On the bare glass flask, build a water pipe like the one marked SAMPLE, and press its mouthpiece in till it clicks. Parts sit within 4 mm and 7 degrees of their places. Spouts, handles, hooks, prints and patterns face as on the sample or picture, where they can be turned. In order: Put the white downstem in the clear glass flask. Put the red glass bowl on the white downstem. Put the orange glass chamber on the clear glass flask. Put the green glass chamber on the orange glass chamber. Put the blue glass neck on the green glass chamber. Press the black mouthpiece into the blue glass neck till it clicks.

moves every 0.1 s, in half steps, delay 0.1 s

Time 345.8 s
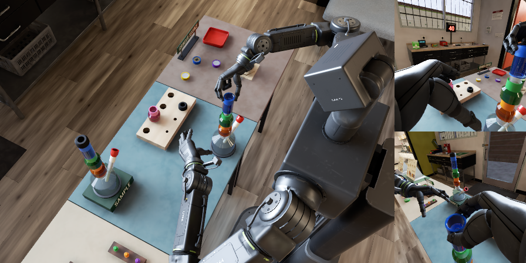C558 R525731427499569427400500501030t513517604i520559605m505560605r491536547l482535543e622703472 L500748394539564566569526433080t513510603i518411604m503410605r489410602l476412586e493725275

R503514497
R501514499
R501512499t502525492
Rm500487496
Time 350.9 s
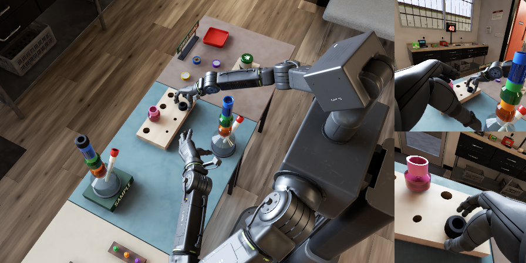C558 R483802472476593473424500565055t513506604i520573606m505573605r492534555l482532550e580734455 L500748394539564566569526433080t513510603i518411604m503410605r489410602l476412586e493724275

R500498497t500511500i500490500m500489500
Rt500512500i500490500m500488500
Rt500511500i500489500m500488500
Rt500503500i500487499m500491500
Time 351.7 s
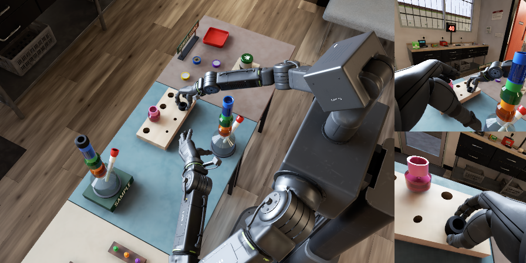C558 R483802472476593473424500565033t513516604i520561605m505562605r492534553l482533549e580735455 L500748394539564566569526433080t513510603i518411604m503410605r489410602l476412586e493724275

R503482497t503527492i499486497m499485496r500500498l501500498
R503462500t502523494i498487497m499486496r500500498
R503442500t501518496i498489498m500488497r500500498l500500498
R506420495500494500500r500500498l500500498
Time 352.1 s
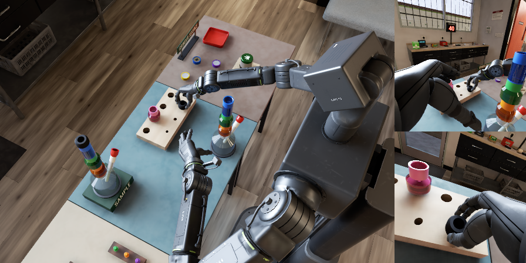C558 R483798471477593473424500565032t513516604i520561605m505562605r492534551l483533546e581734455 L500748394539564566569526433080t513510603i518411604m503410605r489410602l476412586e493724275

R517402482500486500500t501519495i499490498m500489497r500500498
R526388472500476500500t502523494i499489498m499488496r500500498l500501498
R535382464500470500500t502526493m499487496r500501498
R539378457500464500500t502528492i498487497m500486495
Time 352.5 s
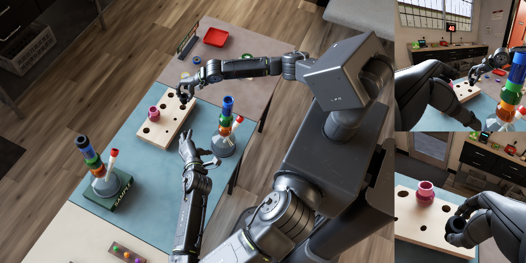C558 R485782469479593471419500558033t513516604i520561606m505562605r492534549l482534544e587729461 L500748394539564566569526433080t513510603i518411604m503410605r489410602l476412586e493724275

R542380454499462499500l500501499e542440543
R542380451499460499500r500501499e538438539
R544382450497460500500
R545382449497458500500
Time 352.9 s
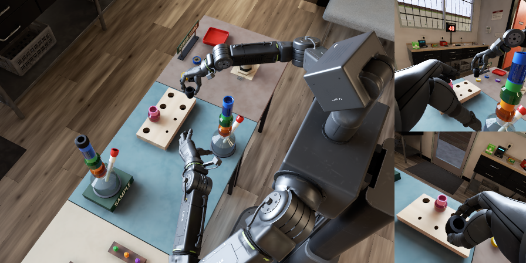C558 R492762461486594468408500540032t513516605i520561606m505562605r492535547l482535543e595720469 L500748394539564566569526433080t513510603i518411604m503410605r489410602l476412586e493725275

R547384447497456500500
R548386446500456500500
R551388443500456500500
R554390441499456499500
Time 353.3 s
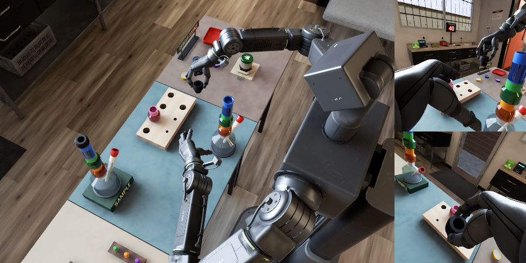C558 R501743452494594465401500516032t512516605i520561606m505562605r492536547l482535543e600711473 L500748394539564566569526433080t513510603i518411604m503410605r489410602l476412586e493724275

R556392439499456499500
R557396435497458500500
R562402431497460500500
R566414427497462500500
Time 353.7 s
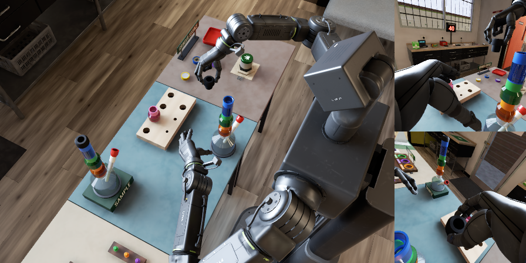C558 R510725442503594465400500492032t512516605i520561606m505562605r492536547l482535543e603704475 L500748394539564566569526433080t513510603i518411604m503410605r489410602l476412586e493724275

R569432424499466499500
R565462431500470500500
R554496441500476500500
R538520458499482499500
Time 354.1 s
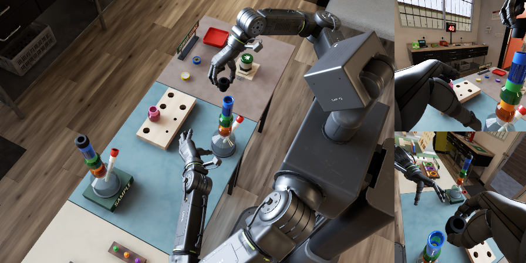C558 R522715430509594466404500473032t512516605i520561606m505562605r492536547l482535543e605700476 L500748394539564566569526433080t513510603i518411604m503410605r489410602l476412586e493724275

R521532476
R509528489499494499500t502520495i499491498m499489497r499501499
hold
hold
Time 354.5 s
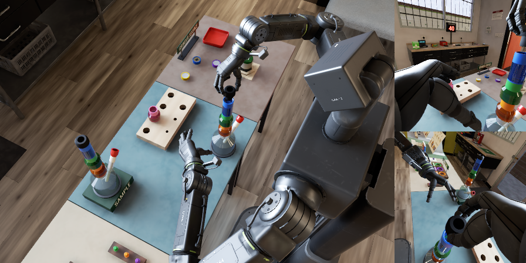C558 R525719426512593466406500467033t513516605i520561606m505562605r491536547l482535543e607701476 L500748394539564566569526433080t513510603i518411604m503410605r489410602l476412586e493724275

hold
hold
R501502499
R501506499500500503500
R503508497501500504500
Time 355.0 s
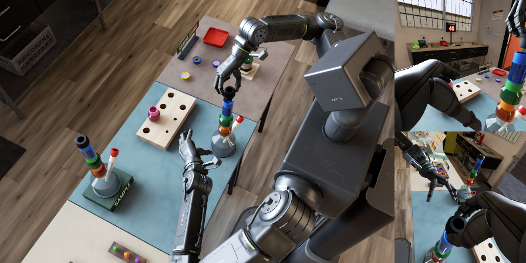C558 R525720426512593466406500467033t513516605i520561606m504562606r491536547l482535543e608701475 L500748394539564566569526433080t513510603i518411604m503410605r489410602l476412586e493724275

R503510497501500504500e511494501
R503510497
R501512499
R501512499
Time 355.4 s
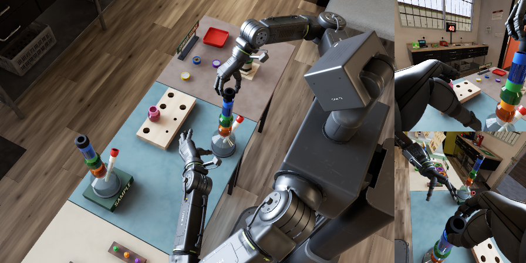C558 R525722426510594467406498467033t513516605i520561606m504562606r491536547l482535543e609701475 L500748394539564566569526433080t513510603i518411604m503410605r489410602l476412586e493724275

R501512499
R501510499
R503510497501500501500
R503510497
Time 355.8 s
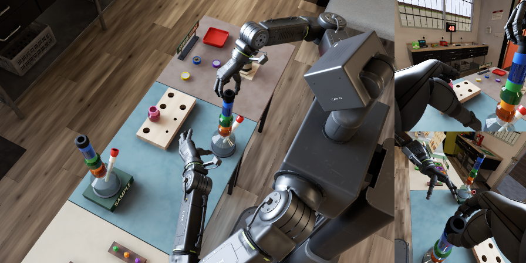C558 R525724426510594467406498467033t513516605i520561606m504562606r491536547l482535543e610701475 L500748394539564566569526433080t513510603i518411604m503410605r489410602l476412586e493724275

R503512497
R501512499
R501512499
R501508499
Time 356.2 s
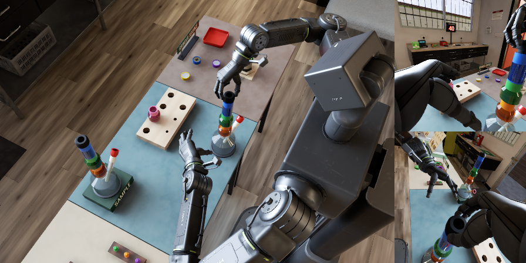C558 R525726426510594467406498467033t513516605i520561606m504562606r491536547l482535543e611702475 L500748394539564566569526433080t513510603i518411604m503410605r489410602l476412586e493724275

hold
hold
hold
R501504499t501523494i499489498m500487496
R501508499t502528491i499486496m500485494
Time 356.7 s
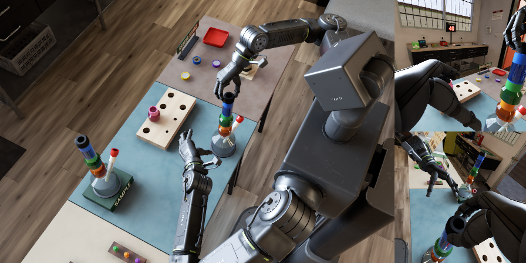C558 R525727426510594467406498467033t513516605i520561606m504562606r491536547l482535543e611702475 L500748394539564566569526433080t513510603i518411604m503410605r489410602l476412586e493724275

R501510499t502529490m500484494
R501510499
R501512499t502531489i498485496m500484494
R501516499t503534487i498483495m500482493
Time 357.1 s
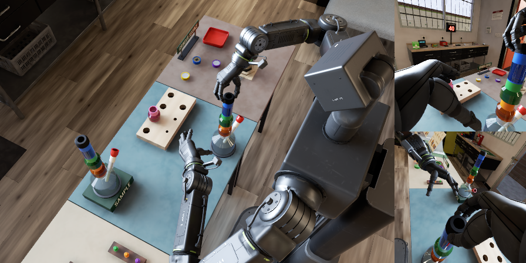C558 R525728426510594467406498467032t513517604i521560605m504561605r491536547l482535543e611702475 L500748394539564566569526433080t513510603i518411604m503410605r489410602l476412586e493724275

R501518499t503538484i497481494m500480492
R501520499t503539483i497480494m500479492
R501522499t504539483i497479493m500480492
R501524499
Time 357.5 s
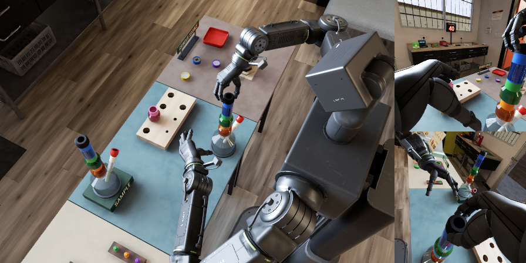C558 R525729426509594467406497467031t514517604i521560605m505561605r491536547l482535543e611703475 L500748394539564566569527433080t513510603i518411604m503410605r489410602l476412586e493724275

hold
hold
R503512497t501531489i497485496m499485495
R504506499t500511498i499495499m499494499
R503502497t500499500i500501500m500501500
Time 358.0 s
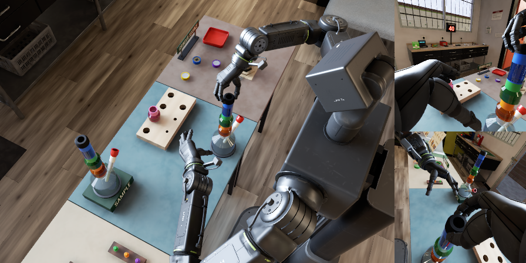C558 R525729426509594467406498467032t515517604i522560605m506561605r491536547l482535543e611703475 L500748394539564566569527433080t513510603i518411604m503410605r489410602l476412586e493724275

R501498499t500499500i500501500m500501500
Rt500499500i500501500m500502500
R503496497t500499500i500502500m500502500
R503494497t500495500i500505500m500506500r500499501l500500501
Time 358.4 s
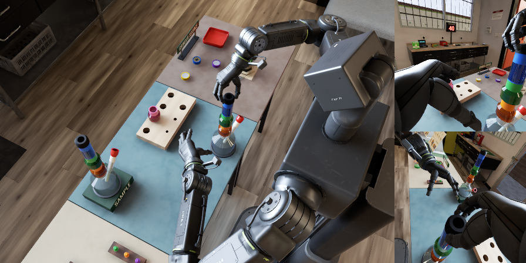C558 R525729426510594467406498466037t515514604i522562605m506563605r491536547l482535543e611703475 L500748394539564566569526433080t513510603i518411604m503410605r489410602l476412586e493724275

R501490499t499489500i499511500m500511500l501498502
R500480506t498486500i499515500m500515500r500499504l500498504
R498470515499500499500t498485500i498517500m500517500r500499503l500499503
R493462531492500497500t499485499i499516499m499516500r500499506
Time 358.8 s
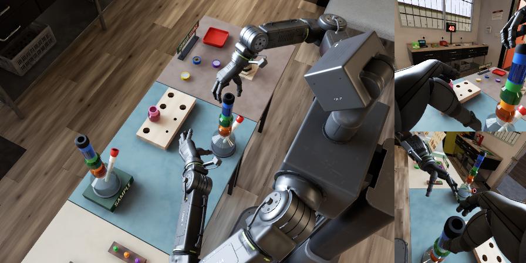C558 R525727427510594467406498467062t514502604i521576605m506577605r491535549l482533545e611702475 L500748394539564566569526433080t513510603i518411604m503410605r489410602l476412586e493724275

R489460545483502493500r500499504l501500501
R484470560472502490500r500500504l501500501
R481482571462504488500m500501500r500500502l500500501
R478494574458504486500l500500501
